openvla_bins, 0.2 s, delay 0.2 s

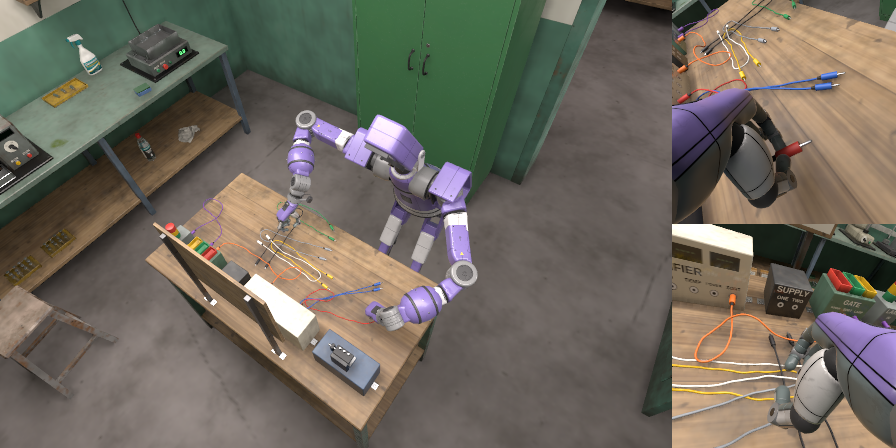R -197 24 1833, 19 73 65, -88 42 -22, 11, tips 17 28 106, 18 66 108, 7 44 74, -10 40 66. L 176 369 1634, 23 55 80, 68 50 -54, 0, tips 18 -36 105, 19 -56 107, 7 -45 63, -10 -42 56. Base. Camera 2427, -8 -58 -81

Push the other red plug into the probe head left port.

128 128 128 128 128 128 30 128 128 128 128 128 128 128 128 128 128 128 128 129 130 126 124 113 104 0 128 128 128 128 128 128 128 128 128 128 128 128 128 128 128
